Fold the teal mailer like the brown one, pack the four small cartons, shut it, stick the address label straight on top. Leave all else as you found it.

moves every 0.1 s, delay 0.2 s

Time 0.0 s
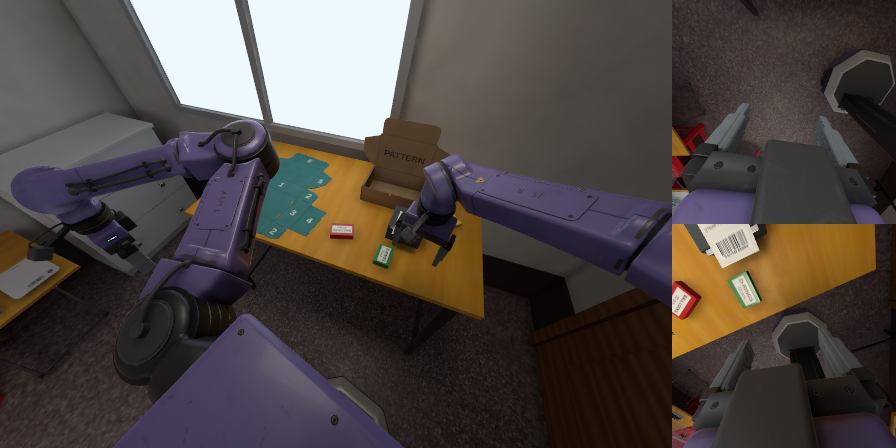C549 R549618329500600500582500442094e583540256 L378620325500600500582500442094e461557340 E535549

hold
R500497500 L500497500
R500490500e500491500 L500490500e500491500
R500481500e500482500 L500481500e500482500
R500474500e500475500 L500474500e500475500
R500474499e500474500 L500474499e500474500
R500480499e500478500 L500480499e500478500
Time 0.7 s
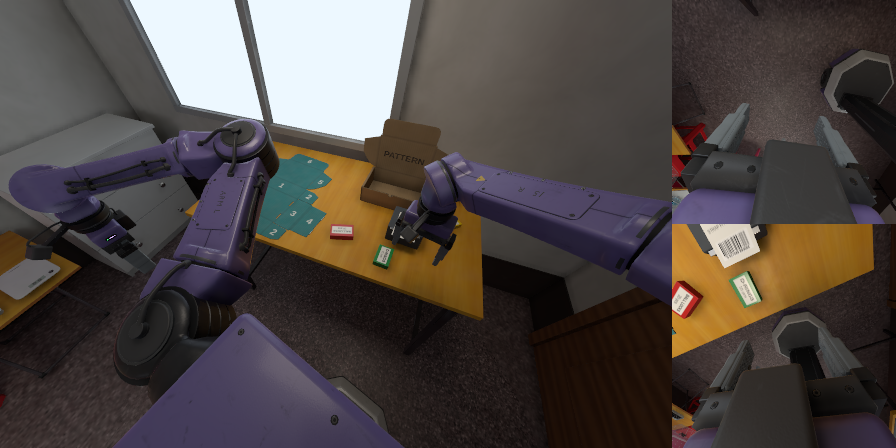C549 R549618329500600500582500442094e583540256 L378619325500600500582500442094e461556340 E535549

R500489500e500487500 L500489500
hold
hold
hold
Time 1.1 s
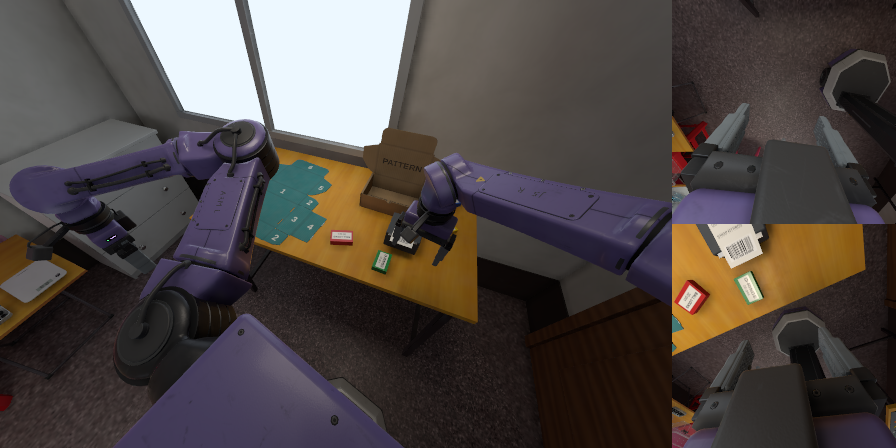C549 R549618329500600500582500442094e583540256 L378620325500600500582500442094e461556341 E535549

hold
hold
R501500500
R503502501501500498500
R506505503503501495500
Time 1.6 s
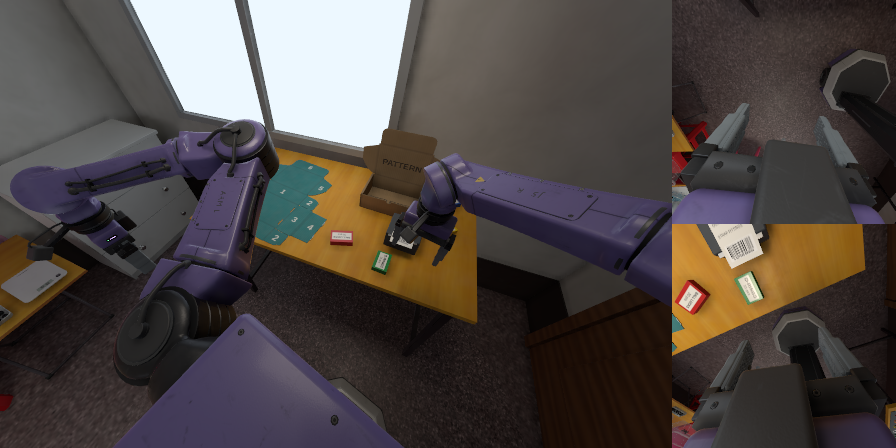C549 R549618329500600500582500442094e583540256 L378620325500600500582500442094e460556340 E535549

R509509506506502491500e498500501
R512513510510502488500e498501502
R514516513513502485500e497501503
R515516517517500483500e496500503
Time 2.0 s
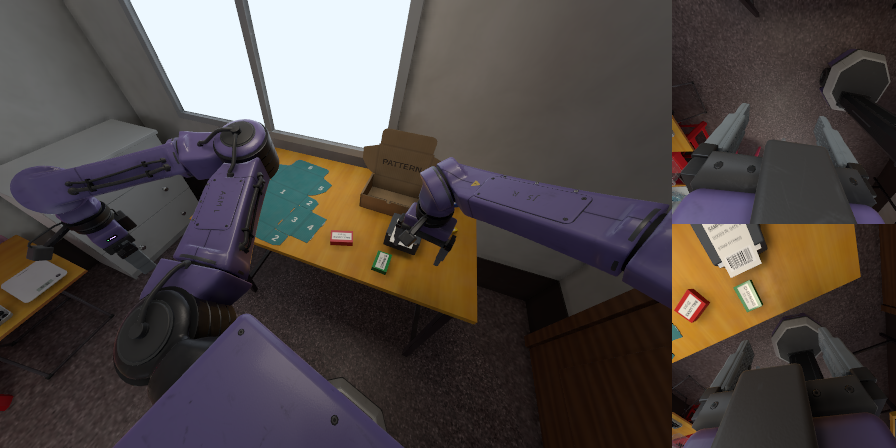C549 R551620331507600504581497441094e582540256 L378620325500600500582500442094e460556340 E535549

R512515520520499483500e494500503
R506514524524496484500e494501503
R497511527527492487500e493501503
R484506531530487492500e493500503
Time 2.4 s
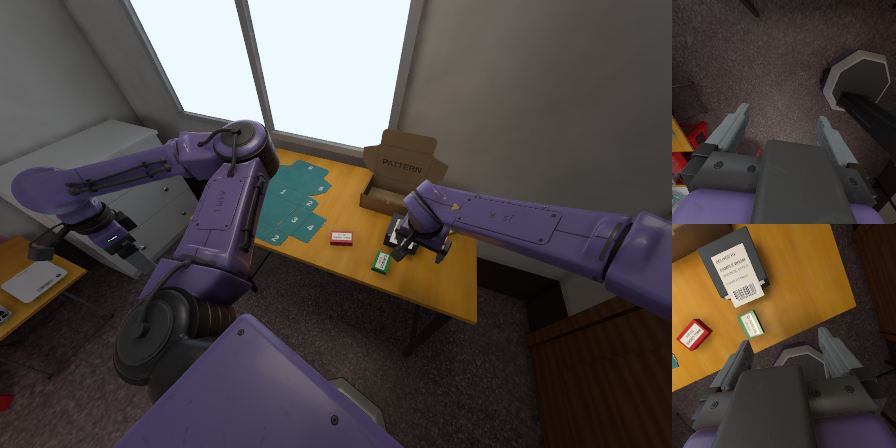C549 R556626337526594524579493440094e581541257 L378620325500600500582500442094e460557340 E535549

R467499533532480499500e494498502
R448491533533473506500e495497501
R427484527530465513500e496496500
R411481513523458517500e497496499
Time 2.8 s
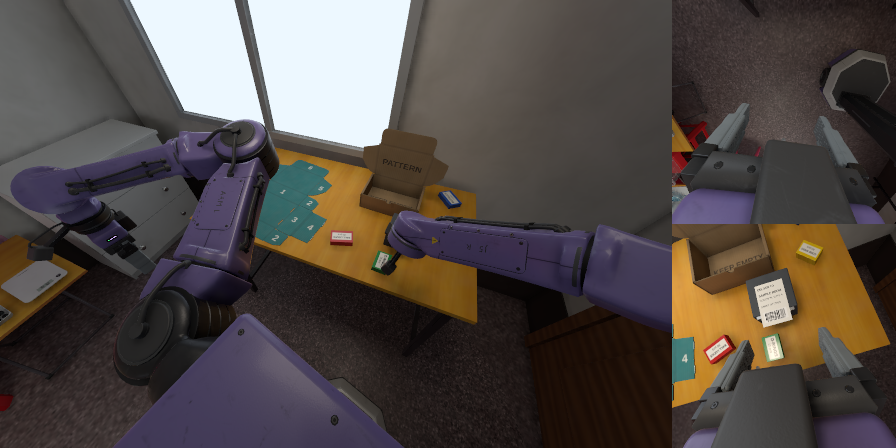C549 R550628348526577559588506453094e578541258 L378620325500600500582500442094e460557340 E535549

R403485492513453518500e499496498
R405494467503450516500e500496497
R416507444493450511500e500496497
R435520426485452503500e501496497
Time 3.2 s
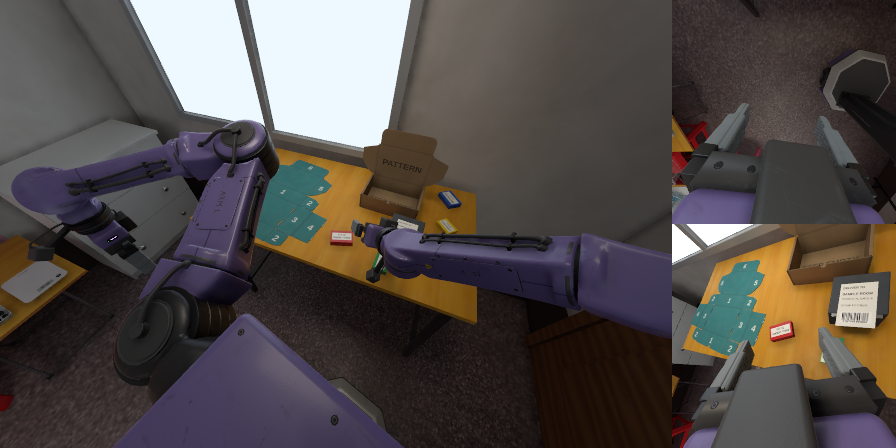C549 R520623351479560578595530503094e577540258 L378620325500600500582500442094e461557340 E535549

R458531416479456494500e501496497
R483538414477461486500e501497498
R508541419477468478500e500497498
R529540430479474472500e500497498
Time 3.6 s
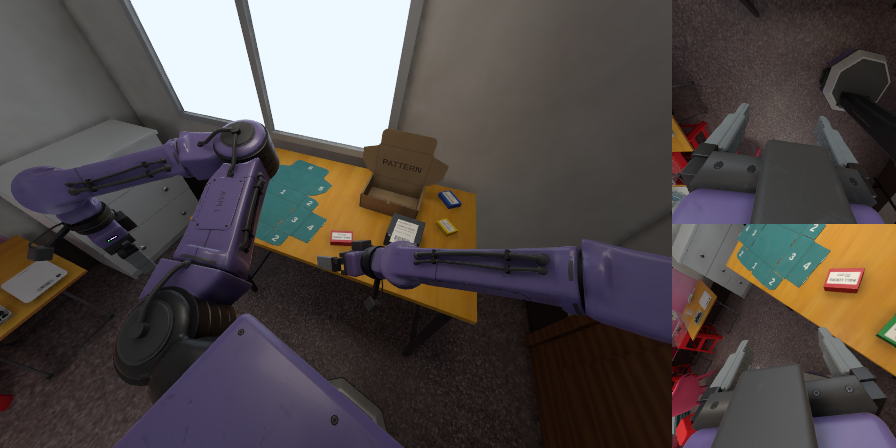C549 R499629327443569544580537546094e576538257 L378620325500600500582500442094e461557340 E535549

R544536443483480468500e499497498
R552529457488484466500e498497498
R555522471492488467500e498497499
R553514482496492470500e498497499
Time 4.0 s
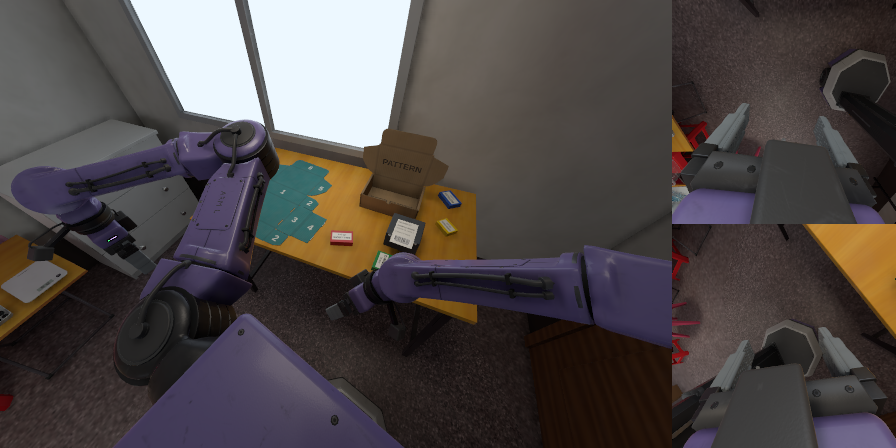C549 R508643304460591510574526562094e576537257 L378620325500600500582500442094e460557340 E535549

R547509491499494474500e497498500
R539504497502496478500e498498499
R529501500502497483500e498499500
R518500501502499489500e499499500
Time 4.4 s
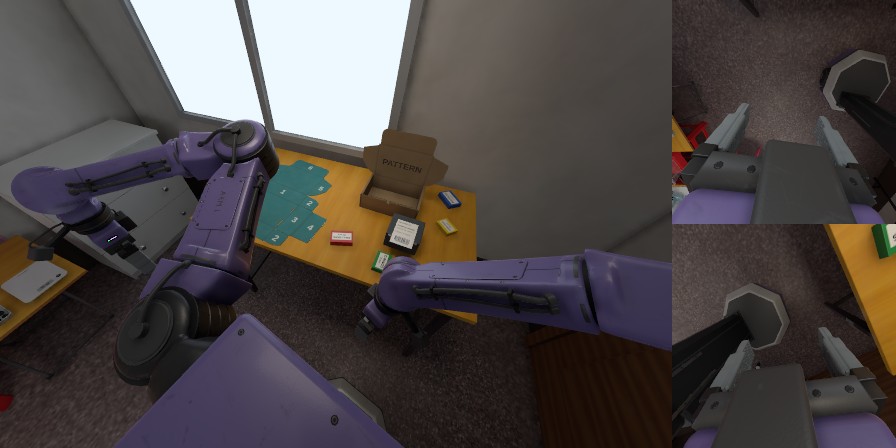C549 R525648297492600503572504569094e576536256 L378620325500600500582500442094e460557340 E535549

R509499500
R503500500
hold
hold
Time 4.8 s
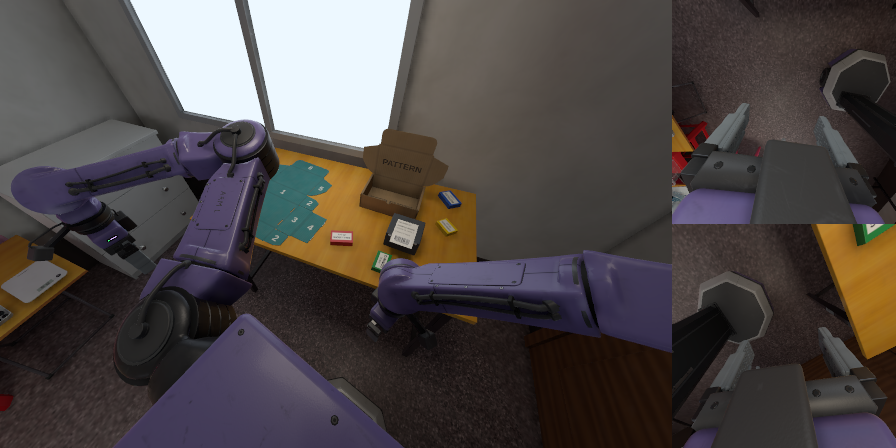C549 R531648297505600505571493570094e576536256 L378620325500600500582500442094e460557340 E535549

hold
L502500500500499499500
L504500502501497498500
L508500505501494496500
L512500507501492495500
L516500510501489493500
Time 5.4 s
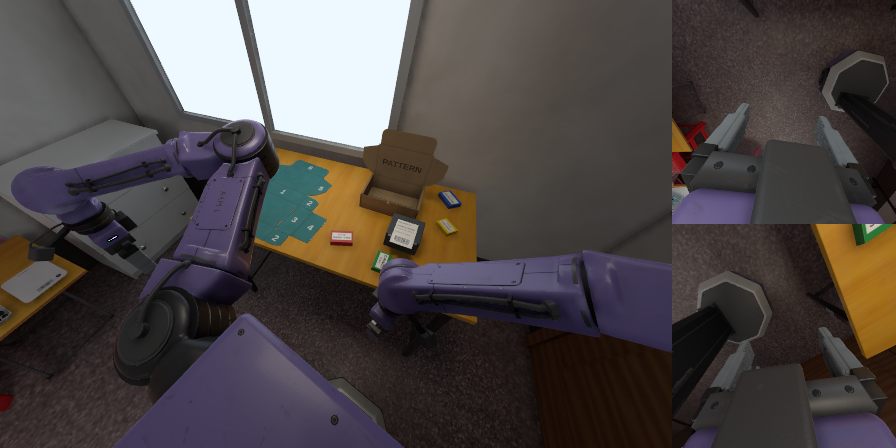C549 R531648297505600505571493570094e576535256 L379620325501600500582499443094e460556340 E535549

L519500512501486490500e502500500
L522499514501483488500e501500500
L525498516501480486500e502500500
L529497518500476485500
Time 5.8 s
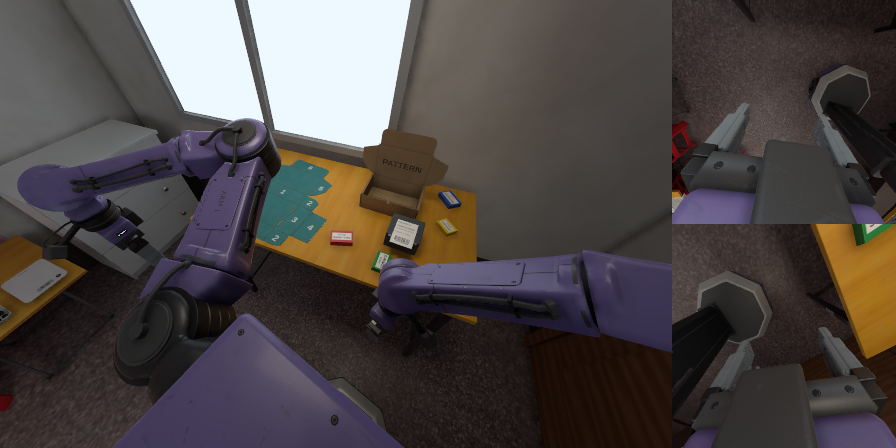C549 R531648297505600505571493570094e575535256 L384620328509600502588493454094e461556340 E535549

L532495520499473483500
L535493523497471481500e503495498
L537491525495468479500e503495498
L538490528492465476500e503495498
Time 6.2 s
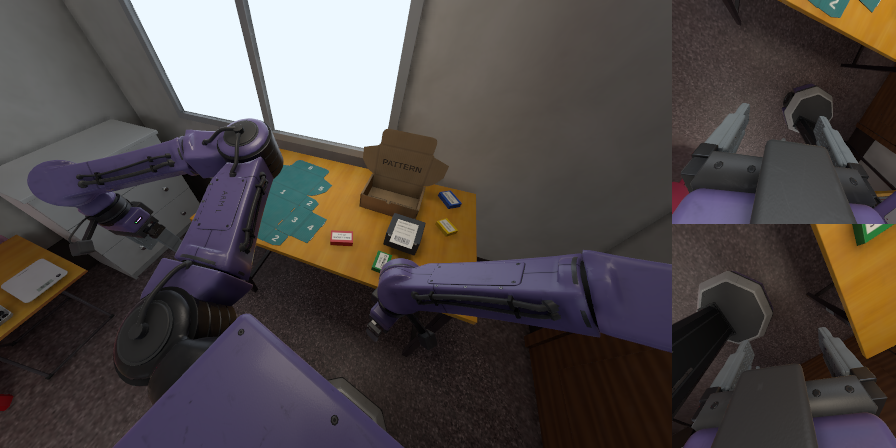C549 R531648297505600505571493570094e576535256 L393619334524597507595478479094e463556340 E535549

L540490530489462473500
L542495531485461470500
L545504529481464466500e490487497
L549517524480473464500e480485497
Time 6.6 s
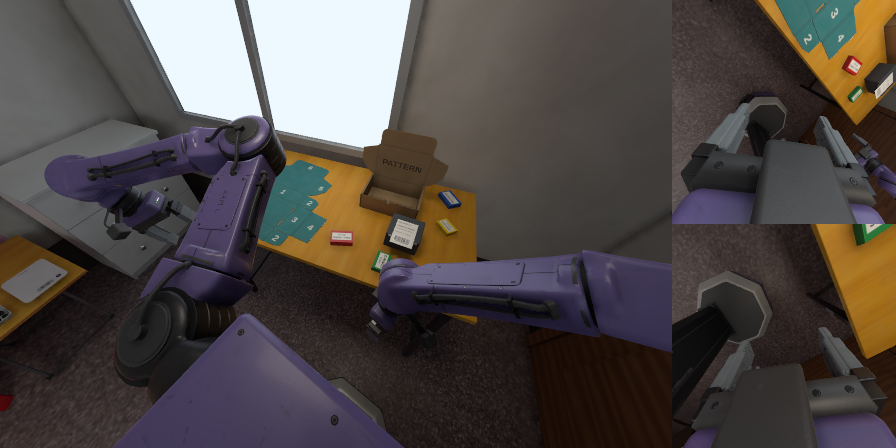C549 R531648297505600505571493570094e575535256 L406616344545588513586453519094e464554339 E535549

L553526520481483463500e471483497
L560529518484491463500e467483496
L568523519486496464500e464484495
L577513522488499464500e464485493
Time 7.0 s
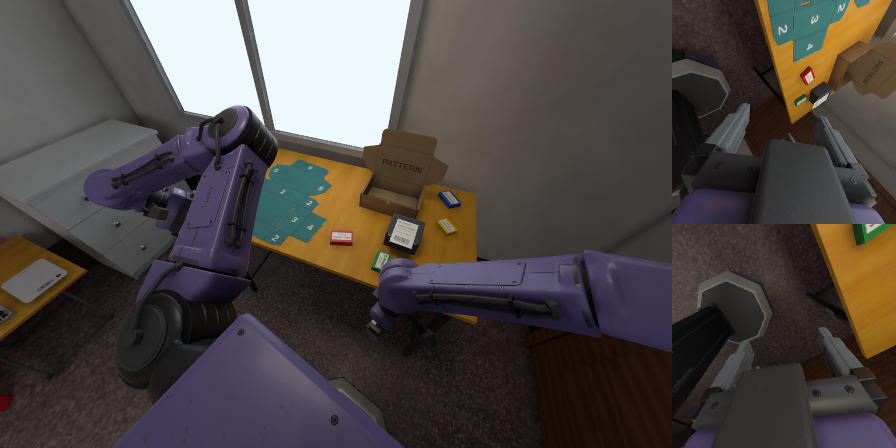C549 R531648297505600505571493570094e575535256 L422620352572568515549435558094e459550338 E535549

L584501526492503466500e466486492
L591493529500509471500e471489492
L596490531514515480500e480491493
L599493532531518491500e491493495
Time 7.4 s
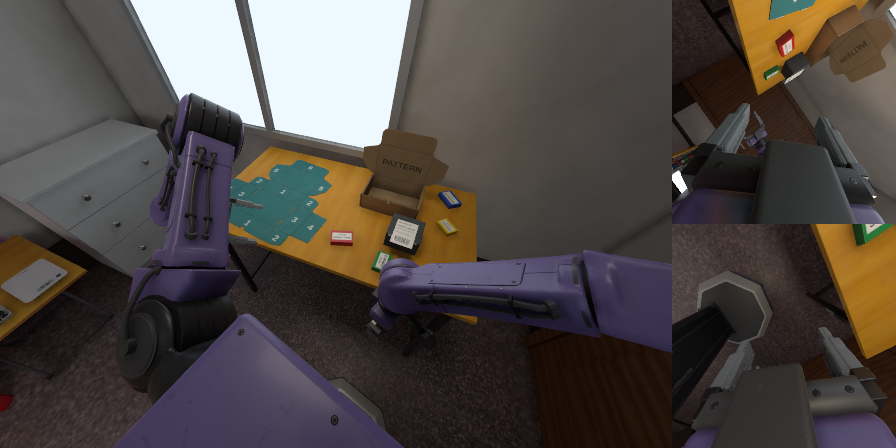C549 R531648297505600505571493570094e576535256 L447627360594533510518430569094e447545336 E535549

L600497535543515498500e499495498
L600499536546508501500e502500501
L598500536540498499500e499506503
L590500532534490499500e494509503
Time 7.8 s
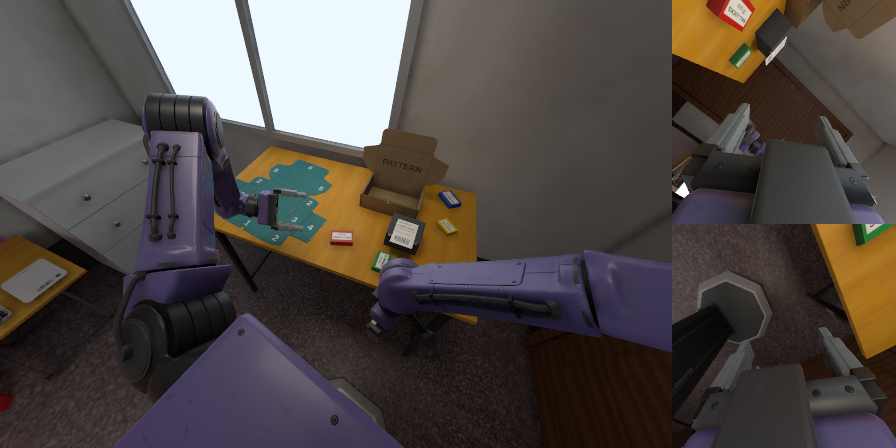C549 R531648297505600505571493570094e576535256 L480624370599516496516412545094e443542335 E535549

L577501525532487503500e492508502
L563503516534489511500e492501499
L551506506536493519500e493496497
L543508498537497525500e493492495
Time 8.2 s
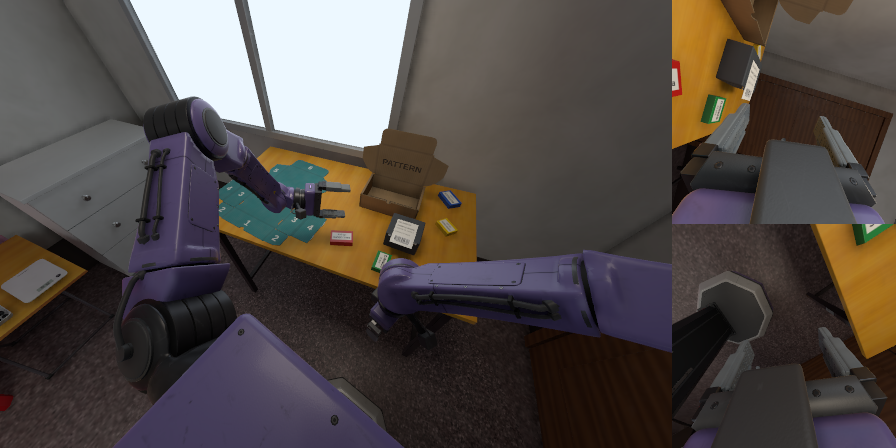C549 R531648297505600505571493570094e575535256 L512624381599514508513401504094e441545336 E535549

L536509491536502528500e495491495
L531509484534506530500e496491495
L528506479530510531500e498491495
L530500478525512531500e502490495
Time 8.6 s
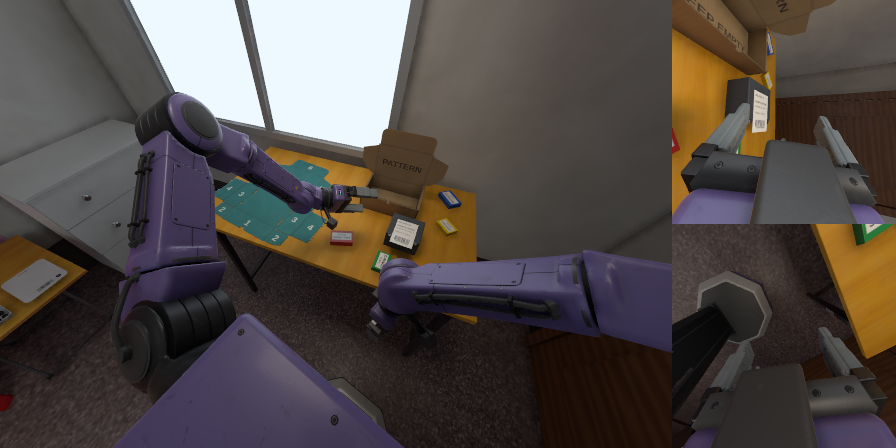C549 R531648297505600505571493570094e575535256 L528627382593530523537414465094e439544335 E535549

L537491481519512527500e509494498
L546481484510509520500e517495500
L554474485502506513500e523498502
L558469480495505507500e527500503
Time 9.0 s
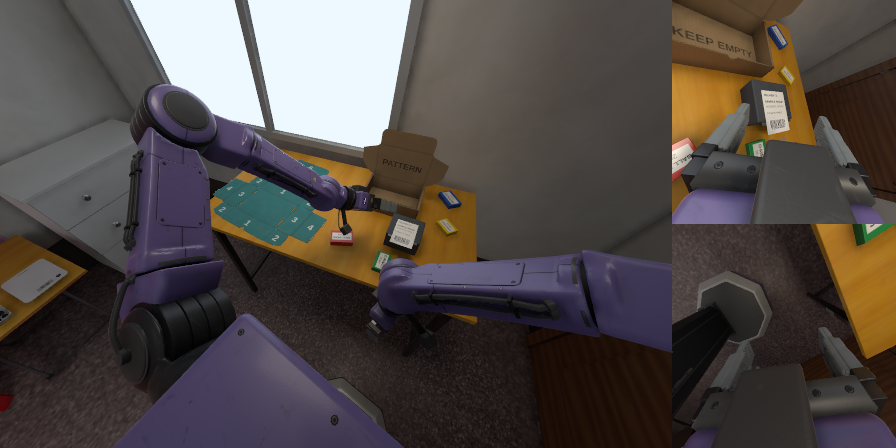C549 R531648297505600505571493570094e576535256 L539627376581553526555447436094e440541333 E535549

L559467471490507504500e527502504
L557467457485510503500
L545472446482513505500
L525483446481514509500
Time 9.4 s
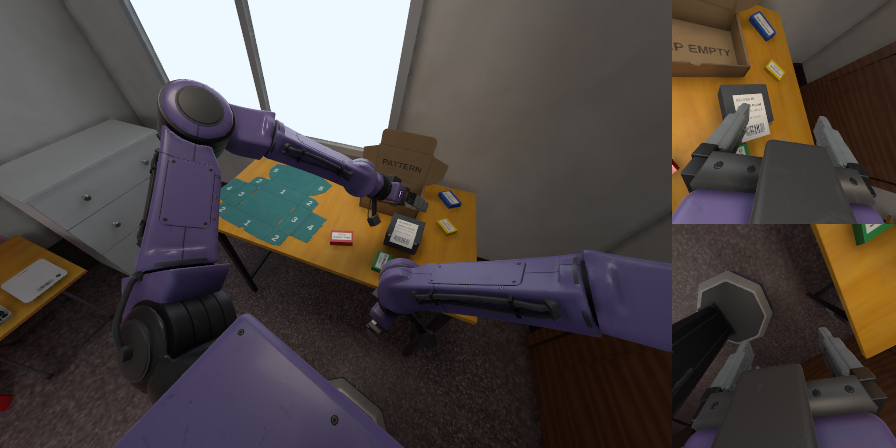C549 R531648297505600505571493570094e575535256 L558617370575563519557453432094e448540334 E535549

L503494455483513512500e502516507
L485503467486511515500e495518508
L474508478489509517500e491518508
L468510486492507518500e490517507
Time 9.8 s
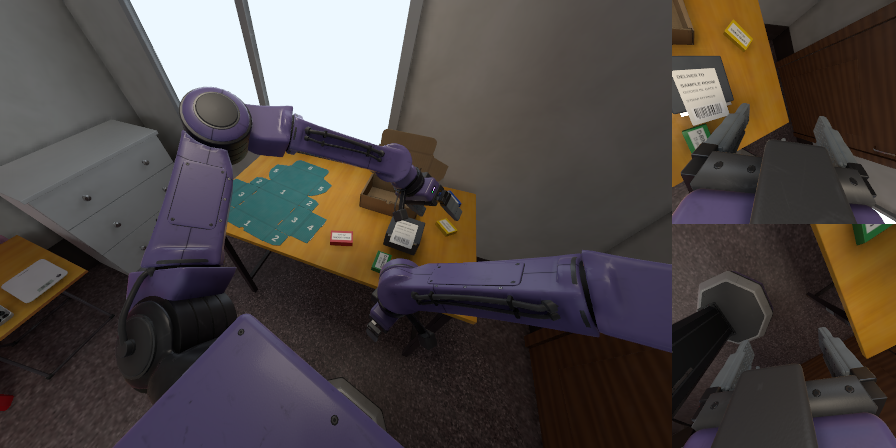C549 R531648297505600505571493570094e575536256 L569610352570571494551444435094e454544336 E535549

L466510491494505517500e490515506
L466509496496504517500e489514505
L467507500498503516500e491514505
L468507503499503515500e492512504
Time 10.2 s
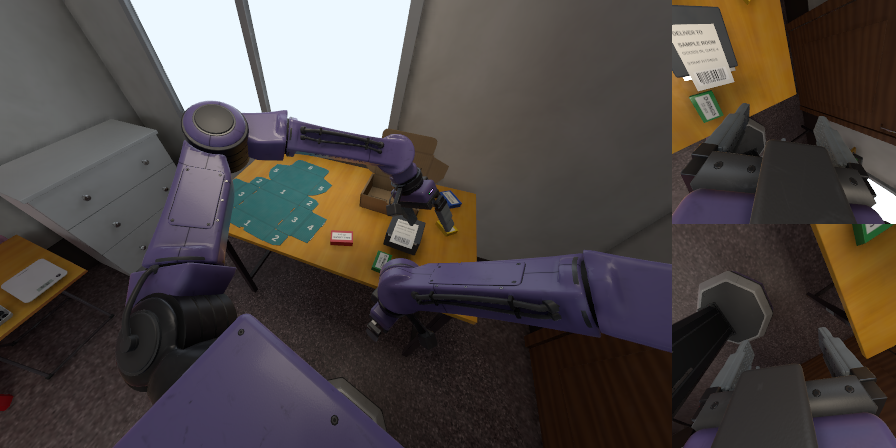C549 R531648297505600505571493570094e576535256 L560613346554582480555448435094e451549338 E535549

L470506505500502514500e492511503
L472504506500501512500e493508502
L475503506501501511500e494508502
L478502507501501509500e495508502
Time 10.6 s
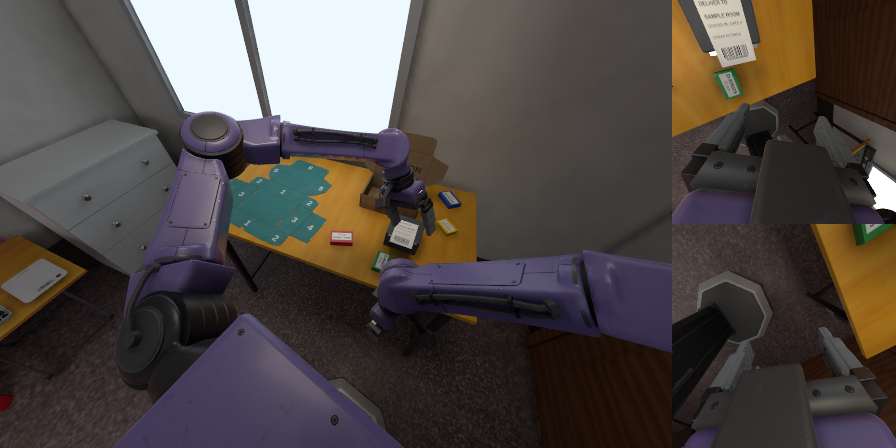C549 R531648297505600505571493570094e575535256 L549615346538589476561456434094e448553340 E535549

L481501506501500508500e495505501
L484501506501500507500e496505501
L488500505501500506500e497502500
L491500503e499504501
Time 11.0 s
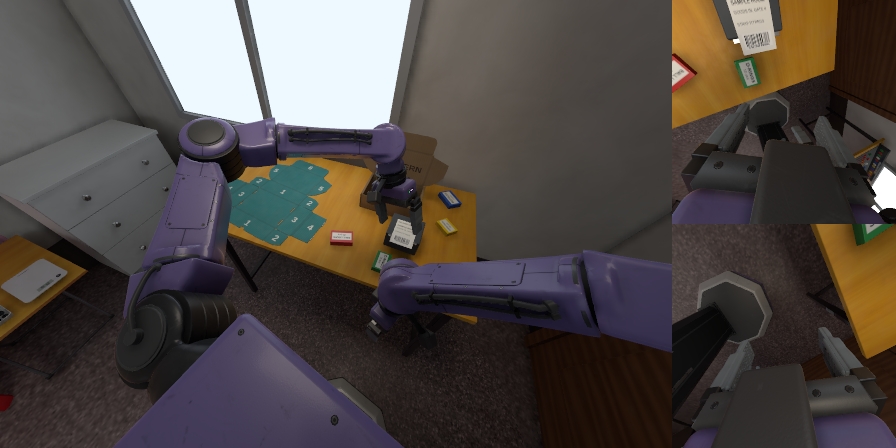C549 R531648297505600505571493570094e575535256 L541615348527593477565464433094e445556340 E535549

L494500502501500503500
hold
hold
hold
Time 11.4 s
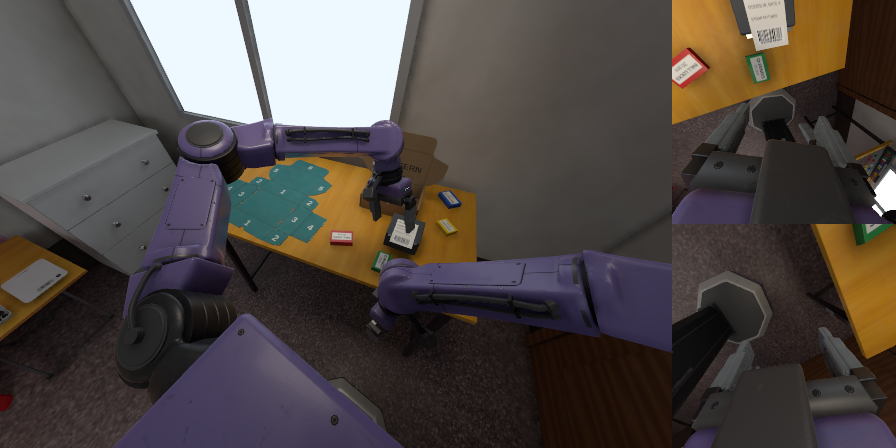C549 R531648297505600505571493570094e575535256 L538615349522595478567469433094e445557341 E535549

hold
Re513510501
Re526522503
Re536534503
R501500500e538540502
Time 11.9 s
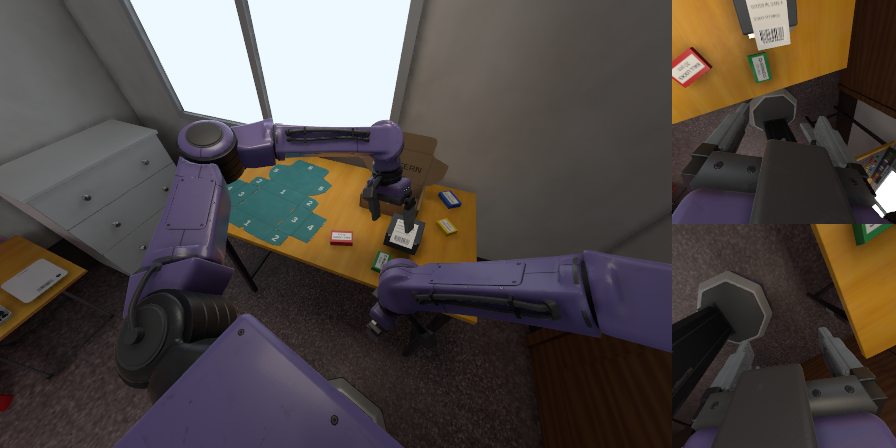C549 R531648297505600505571493570094e576536256 L537615350521595478567469433094e445557341 E535549

Re536545501
Re533548500
Re530551498
Re520539498
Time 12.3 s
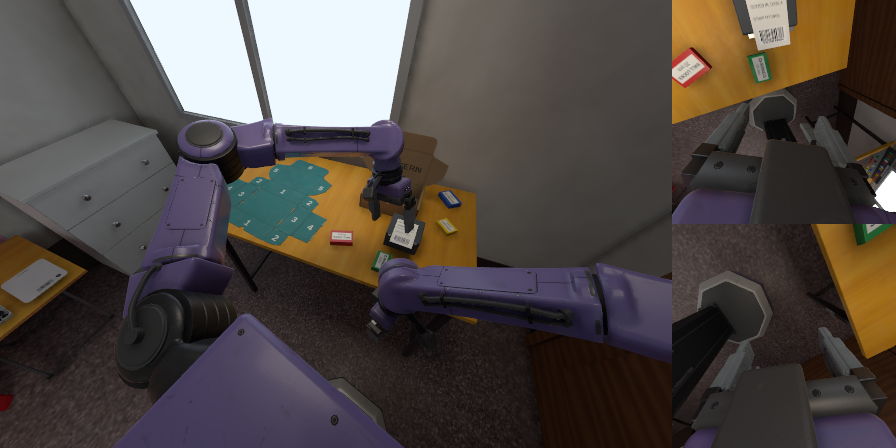C549 R531648297505600505571493570094e589548257 L537615349521595478567469433094e444557341 E535549

hold
hold
R500500500
hold
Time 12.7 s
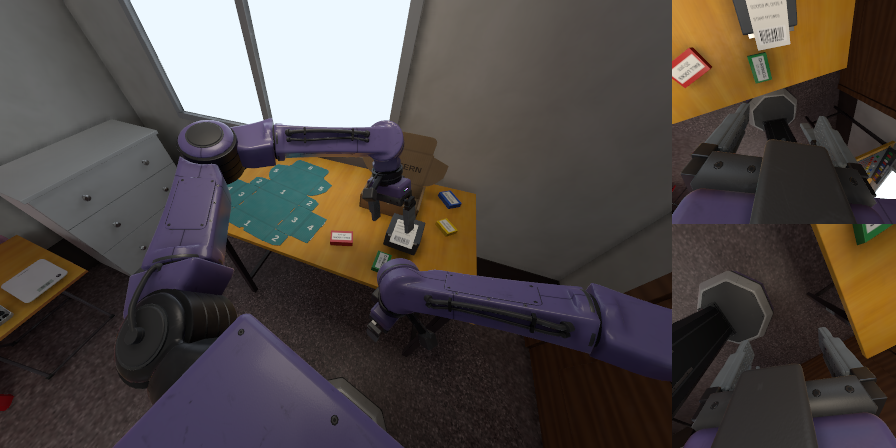C549 R531648297505600505571493570094e596562256 L537616350521595478567469433094e445557341 E535549

hold
hold
B500500502
B500500506
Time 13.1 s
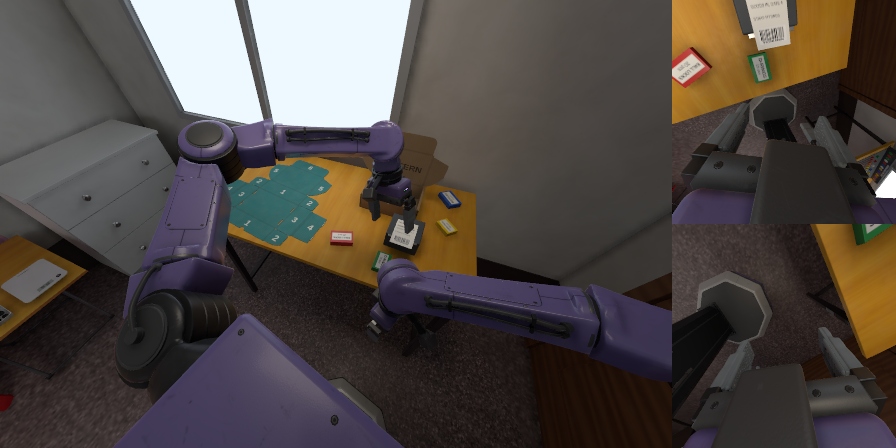C549 R531648297505600505571493570094e597563256 L538616350521595478567469433094e445557341 E535549

B500500514
B500500522
B500500530
R499500500500499500500 L499500500 B500500536
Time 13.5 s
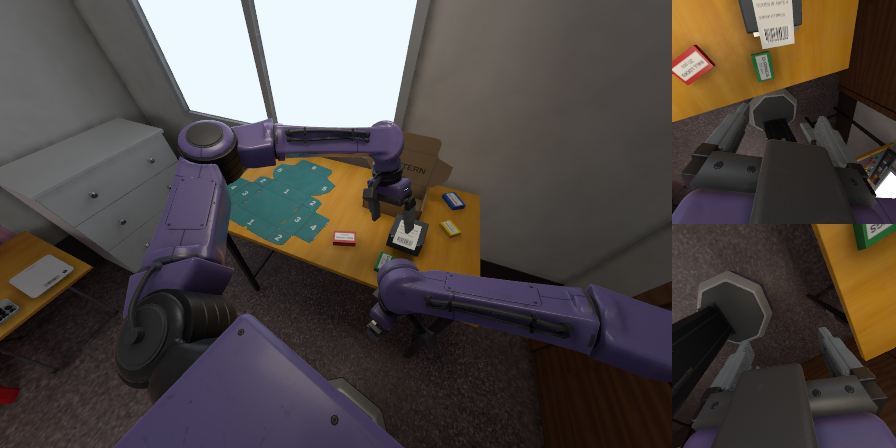C549 R531648297505600505571493570094e597563255 L537616350521595478567469433094e445557341 E535549

L499500500 B500500543
R499500500 L499500500 B500500549
B500500555
B500500561
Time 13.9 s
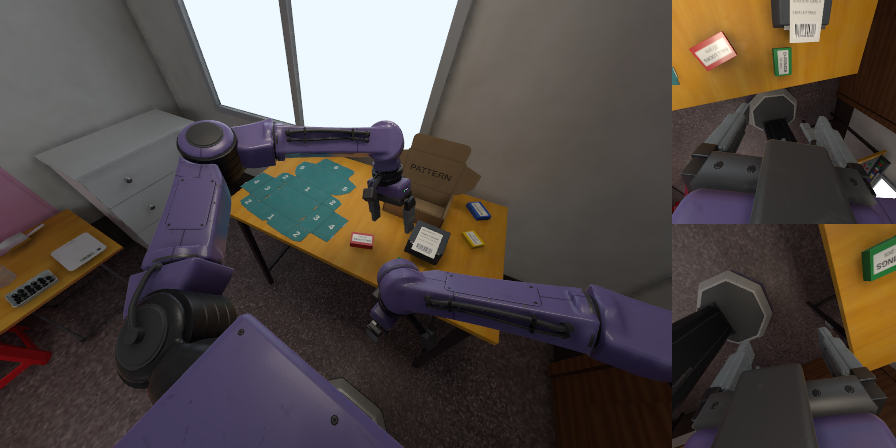C549 R531648297505600505571493570094e597563256 L537616349521595478567469433094e444557341 E535549

L499500500 B500500566
B500500570
L499500500 B500500574
B500500578
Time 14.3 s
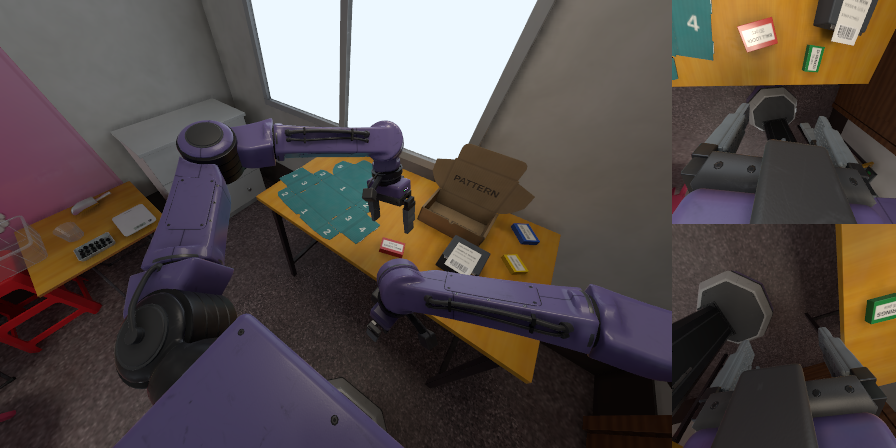C549 R531648297505600505571493571094e597563253 L537616350521595478567469433094e447557342 E535549

B500500581
R499499500 B500500583
B500500585
B500500586
